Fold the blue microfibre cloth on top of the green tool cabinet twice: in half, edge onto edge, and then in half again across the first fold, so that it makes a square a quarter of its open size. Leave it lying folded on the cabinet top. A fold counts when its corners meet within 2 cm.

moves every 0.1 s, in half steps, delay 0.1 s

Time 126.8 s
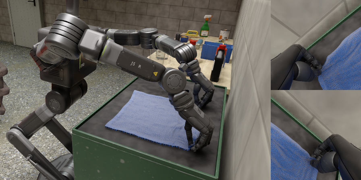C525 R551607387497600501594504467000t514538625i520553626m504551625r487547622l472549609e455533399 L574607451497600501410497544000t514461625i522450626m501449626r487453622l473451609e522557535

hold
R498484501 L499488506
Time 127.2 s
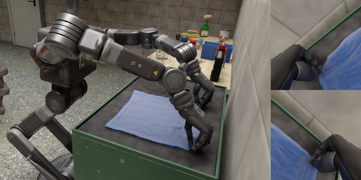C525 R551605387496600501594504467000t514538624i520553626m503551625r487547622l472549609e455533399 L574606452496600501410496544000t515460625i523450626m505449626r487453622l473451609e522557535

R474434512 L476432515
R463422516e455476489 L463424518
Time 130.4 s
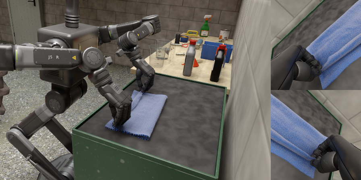C525 R491603409497600501594504467000t514538624i520553626m503551625r487547622l472549609e397546385 L515603474497600501410496543000t515460625i523450626m505449626r487453622l473451609e526544557

L501498502
hold
Rt505532485i499482492m501493496r500502500l500502500 Lt504468483i496519491m500510494r500498500l499498501
Rt502514493i500496497m501503498r499510501l498509501 Lt502486493i498504497m499499497r499489501l498490502
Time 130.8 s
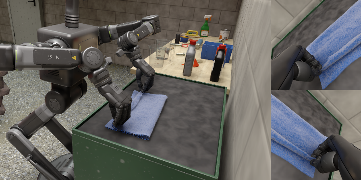C525 R491603409497600501594504467000t515538624i521553626m503551625r487547622l472549609e397546385 L515603474497600501410496543000t515460625i523450626m505449626r487453622l473451609e526544558

Rt499493499i499512500m500515500r500515500l499519501 Lt501508499i499488500m500489500r499478502l498483501
Rt498485500i497514499m500514500r500516500l500522500 Lt500516501i500483500m501487500r500485500l500482500
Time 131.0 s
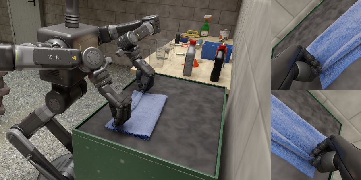C525 R491603409496600501594504467000t516540624i523556626m504553624r487554623l471555610e397546385 L515603474497600501410496543000t515459624i522447626m503446626r487446623l471445610e526544558

Rt499482501i498514499m500515501r501509499l501514499 L500498502t500519501i499484499m501485499r501493499l501489499
Rt500490501i499507500m500507501r500508499l501505499 Lt500511500m500491499r501495498l501493499
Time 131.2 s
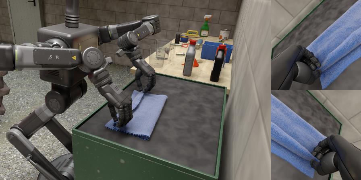C525 R491603409496600501594504467020t515529624i522565625m504564624r487564622l471570610e397546385 L515603475497600502410496543018t515470624i522436626m504437626r487435623l471433610e526544558

Rt500497500 Lt500503500i499497500m500496500l501497499
Rt500501500 Ll501498500
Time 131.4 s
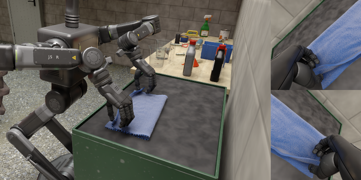C525 R491603409496600501594504467031t515523624i521570625m504569625r488566621l472572610e397546385 L515603475497600501410496543030t515476624i521431625m504431625r488433622l472430609e526544558

Ri500499500 Lr500499500
hold
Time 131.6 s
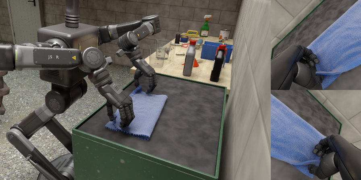C525 R491603409496600501594504467030t515524624i521569626m504570625r487570621l472572609e397546385 L515603474497600501410496543030t515476625i521431625m504430625r488430621l473428609e526544558

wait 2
R495498505 L495498503
R483498510 L488498507
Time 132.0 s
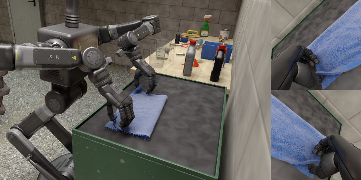C525 R491603409496600501594504467030t515524624i521569626m504570625r487570621l472572609e397546385 L515603474497600501410496543030t515476625i521431625m504430625r488430621l473428609e526544558

R473494516500498500500 L481498510
R472486524500496500500 L474496512
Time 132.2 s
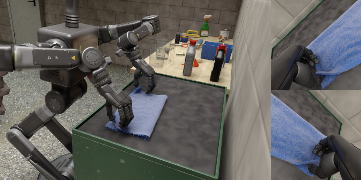C525 R489603410497600501594504467030t515524624i521569626m504570625r487570621l472572609e395549385 L514603475497600501410496543030t515476625i521431625m504430625r488430621l473428609e526544557

R482478531500488500500 L474490514
R502472535500480500500 L480482516
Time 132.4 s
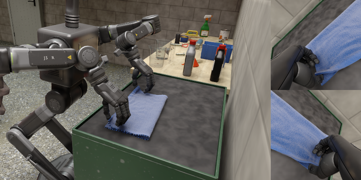C525 R487602412497600501595503469030t515524624i521569626m504570625r487570621l472572609e393549386 L511603476497600501410496544030t515476625i521431625m504430625r488430621l473428609e526543557

R519470542500472500500 L488472518
R530470548500468500500 L493466519
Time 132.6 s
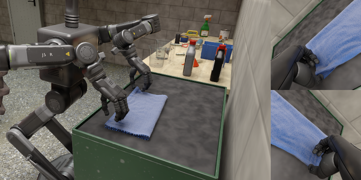C525 R487599414497600501597503475030t515524624i521569626m504570625r487570621l472572609e393549386 L510601477497600501410497544030t515476625i521431625m504430625r488430621l473428609e525542558

R534470554500464498500 L497462522
R535472560500462498500 L498462526
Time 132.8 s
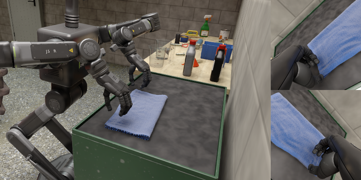C525 R490596420497600500599503488030t515524624i521569626m504570625r487570621l472572609e399541387 L509597479497600501410497543030t515476625i521431625m504430625r488430621l473428609e525540560

R536474562502460499500 L498462526
R536478562502460499500 L499462529
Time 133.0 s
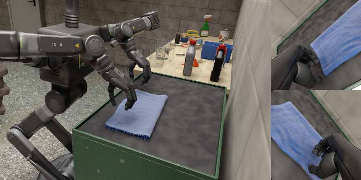C525 R494594426497600500600503502030t515524624i521569626m504570625r487570621l472572609e403534389 L509594481497600501410497544030t515476625i521431625m504430625r488430621l473428609e525538563

R537480560501462496500 L499464529e493478529
R537484560501462496500 L499464531
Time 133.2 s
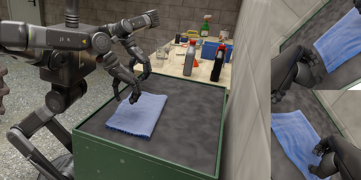C525 R496592431497600500599503512030t515524624i521569626m504570625r487570621l472572609e406532389 L508591483497600501410497543030t515476625i521431625m504430625r488430621l473428609e524537564

R536486562502462499500 L498466533
R538488563502462499500 L498468534
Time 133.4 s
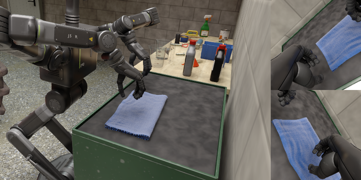C525 R501590438498600500596502528030t515524624i521569626m504570625r487570621l472572609e414526391 L508587487497600501410497543030t515476625i521431625m504430625r488430621l473428609e523534569

R538490565500462498500 L499470537
R536492564500460498500 L499470537
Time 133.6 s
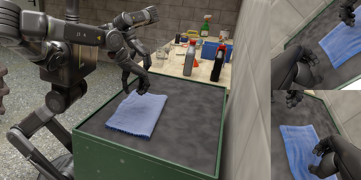C525 R504589442498600500593502538030t515524624i521569626m504570625r487570621l472572609e418525392 L508585489497600501410497543030t515476625i521431625m504430625r488430621l473428609e523534571

R536496562500460498500 L499472539
R536498562502462499500 L496476540
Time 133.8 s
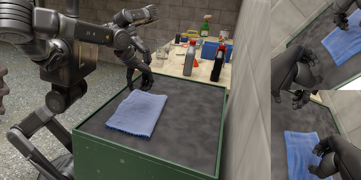C525 R509589450499600499585501553030t515524624i521569626m504570625r487570621l472572609e428523394 L508581494497600501410496543030t515476625i521431625m504430625r488430621l473428609e522533577

R536502562502464499500 L498480541
R533504559500464498500 L498484541
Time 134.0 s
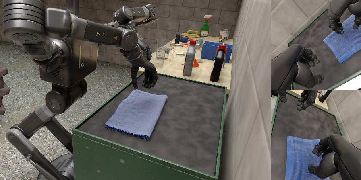C525 R511589455499600500579501561030t515524624i521569626m504570625r487570621l472572609e432523395 L508579497497600501410497543030t515476625i521431625m504430625r488430621l473428609e522532579

R531508553500466498500 L499490539
R526510547500470498500 L495498536
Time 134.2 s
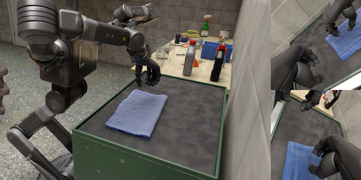C525 R515589461499600500571501571030t515524624i521569626m504570625r487570621l472572609e439524397 L508578500497600501410497543030t515476625i521431625m504430625r488430621l473428609e521532583

R520514538502476499500 L498506526
R514518526502480499500 L498512516
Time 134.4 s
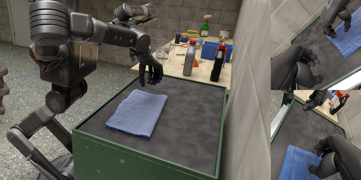C525 R519591467500600500561500579030t515524624i521569626m504570625r487570621l472572609e448527399 L508578505497600501410497543030t515476625i521431625m504430625r488430621l473428609e521533587

R507516514500486498500 L498512508
R502508507
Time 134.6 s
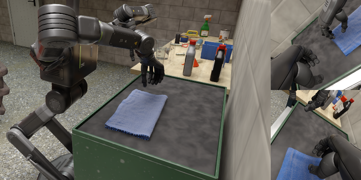C525 R520592469500600501557499582030t515524624i521569626m504570625r487570621l472572609e449528399 L508579506497600501410496543030t515476625i521431625m504430625r488430621l473428609e521534588

hold
hold
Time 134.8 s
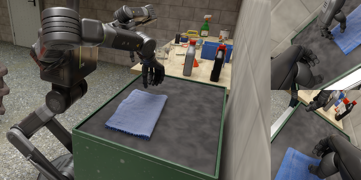C525 R520594469501600500554499584030t515524624i521569626m504570625r487570621l472572609e451529399 L508580506497600501410496543030t515476625i521431625m504430625r488430621l473428609e521534588

hold
hold
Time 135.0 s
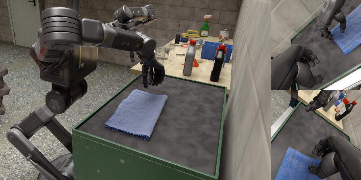C525 R520594469501600500554499584030t515524624i521569626m504570625r487570621l472572609e451529399 L508580506497600501410496543030t515476625i521431625m504430625r488430621l473428609e521534588

hold
R498500500 L498500500
R499500498
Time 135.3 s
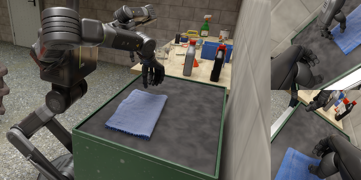C525 R520594469501600500554499584030t515524624i521569626m504570625r487570621l472572609e451529399 L508580506497600501410496543030t515476625i521431625m504430625r488430621l473428609e521534588

hold
hold
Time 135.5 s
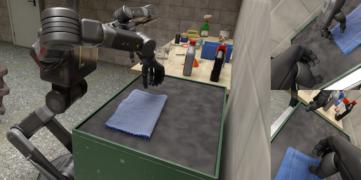C525 R520594469501600500554499584030t515524624i521569626m504570625r487570621l472572609e451529399 L508580506497600501410496543030t515476625i521431625m504430625r488430621l473428609e521534588

hold
R497510497
R494526492
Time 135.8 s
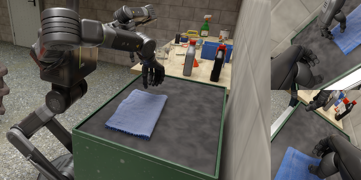C525 R520594469501600500554499584030t515524624i521569626m504570625r487570621l472572609e451529399 L508580506497600501410496543030t515476625i521431625m504430625r488430621l473428609e521534588

R494538492
R495540497
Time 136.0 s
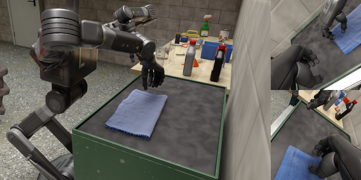C525 R520596468501600500554499584030t515524624i521569626m504570625r487570621l472572609e451530398 L508580506497600501410496543030t515476625i521431625m504430625r488430621l473428609e521534588

R496536499
R498530501
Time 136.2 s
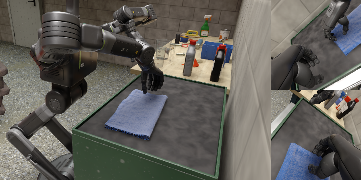C525 R520602467501600500554499584030t515524624i521569626m504570625r487570621l472572609e452532398 L508580506497600501410496543030t515476625i521431625m504430625r488430621l473428609e521534588

R500522502
R498516501
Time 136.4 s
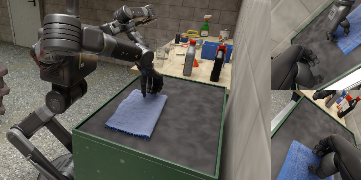C525 R520604467501600500554499584030t515524624i521569626m504570625r487570621l472572609e452533397 L508580506497600501410496543030t515476625i521431625m504430625r488430621l473428609e521534588

R498508501
hold
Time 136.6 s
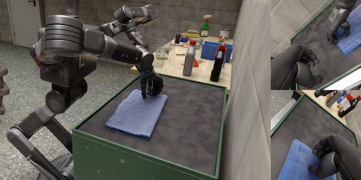C525 R520606467501600500554499584030t515524624i521569626m504569625r487570621l472572609e453533397 L508580506497600501410496543030t515476625i521431625m504430625r488430621l473428609e521534588

hold
R496502499t500504500i500495500m500495500r500496500l500495500
R497502497
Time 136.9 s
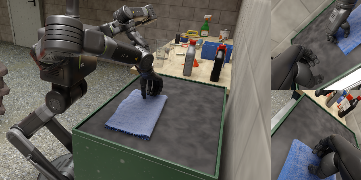C525 R520606467501600501554499584030t515524624i521569625m504569625r487570621l472572609e453533398 L508580506497600501410496543030t515476625i521431625m504430625r488430621l473428609e521534588

R495502495t500504500i500494500m500495500r500496500l500494500
R495502495t500504500i500494500m500495500r500496500l501494500
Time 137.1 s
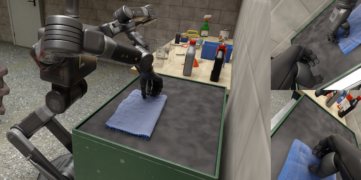C525 R519606467501600501554499584023t515527624i521565626m504565625r487566621l472567610e452534397 L508580506497600501410496543030t515476625i521431625m504430625r488430621l473428609e521534588

R493502494t500504500i500494500m500495500r500496500l501494500
R493502494t500504500i500494499m500495500r500496500l500494500
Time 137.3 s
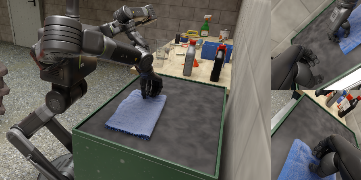C525 R519606467501600501554499584018t515529624i521561626m504562625r487564621l472563610e452534397 L508580506497600501410496543030t515476625i521431625m504430625r488430621l473428609e521534588

R495502495t500504500i500493499m500495500r500496500l500494500
R495502495t500504500m500495500r500496500l500494500
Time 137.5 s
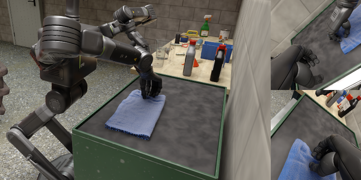C525 R519606466501600501554499584014t515531624i521559626m504560625r487562621l473560610e451534396 L508580506497600501410496543030t515476625i521431625m504430625r488430621l473428609e521534588

R495502495t500505500i500495500m500495500r500496500l500494500
R493502494t500505500i500495500m500495500r500496500l500494500
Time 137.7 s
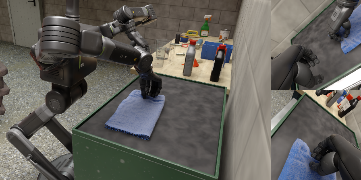C525 R519606466501600501554499584010t515532624i521556626m504557625r487559621l472556610e451534396 L508580506497600501410496543030t515476625i521431625m504430625r488430621l473428609e521534588

R493502494t500506500i500493500m500495500r500495500l500494499
R493502494t500508499i500492498m500494499r500495500
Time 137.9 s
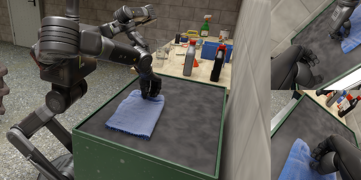C525 R518606465501600501554499584007t515533625i521556626m504555626r487557621l472553610e450534396 L508580506497600501410496543030t515476625i521431625m504430625r488430621l473428609e521534588

Rt501505499i500493498m500493499r500495500
R497504497t501506499i500496499m500495499r500495500
